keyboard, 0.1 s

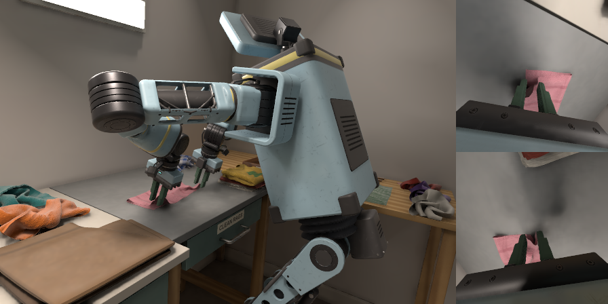R -87 344 1098, -25 95 17, 82 30 -48, 22. L -205 344 890, -26 95 17, -83 -31 47, 22. Base. Camera 1192, 1 19 98, 100 -7 0

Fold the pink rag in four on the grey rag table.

R> d2 r7 k1 l2 L> d1 r7 s2 k1 l2
